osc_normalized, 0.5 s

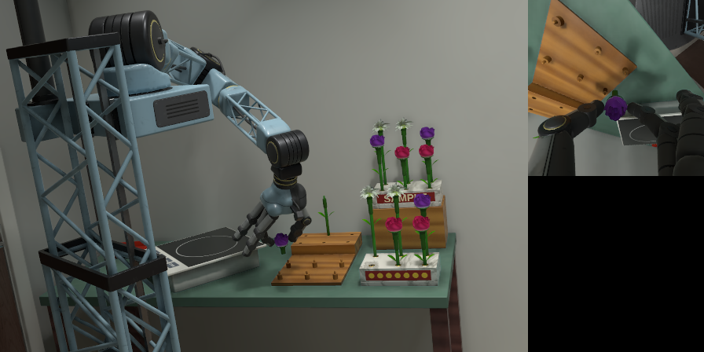R 414 -10 119, 13 38 -91, -92 39 4, 38, tips 0 -32 176, 30 106 171, 0 29 178, -30 114 166. Camera -715 -1321 666, 63 75 -21, 74 -66 -13

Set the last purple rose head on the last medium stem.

[0.629, 0.174, 0.337, 0.000, 0.000, 0.000, 0.70, 0.000, 0.000, 0.000, 0.000, 0.000, 0.000, 0.000, 0.000, 0.000, 0.000, 0.000, 0.000]
